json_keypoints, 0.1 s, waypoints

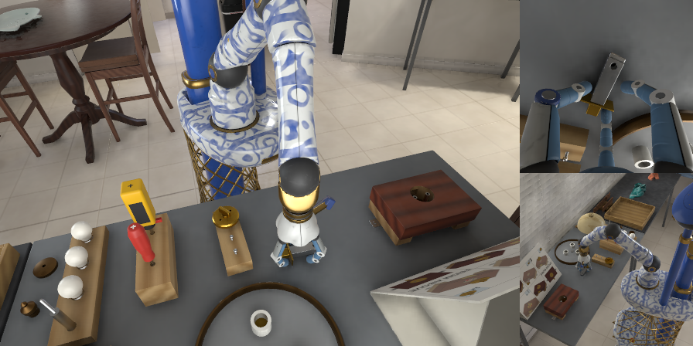R 532 -62 20, -1 1 -100, 93 -37 -2, 50, tips 0 -33 147, 28 16 147, -29 16 147. Base. Camera 868 -291 649, -67 30 -68, 46 89 -5
{"arm": {"points": [533.3, -63.6, 140.1, 499.5, -48.8, 20.8, 564.1, -74.7, 19.5], "thumb": [0.0, -33.0, 146.5], "index": [28.5, 16.1, 146.8], "middle": [-28.5, 16.1, 146.8]}, "base": [0.0, 0.0, 0.000]}

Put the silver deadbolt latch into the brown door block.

{"arm": {"points": [532.5, -63.4, 137.9, 500.5, -49.2, 18.3, 562.9, -74.2, 17.5], "thumb": [0.0, -30.3, 146.5], "index": [26.2, 15.1, 146.9], "middle": [-26.2, 15.1, 146.9]}, "base": [0.1, -0.1, 0.001]}
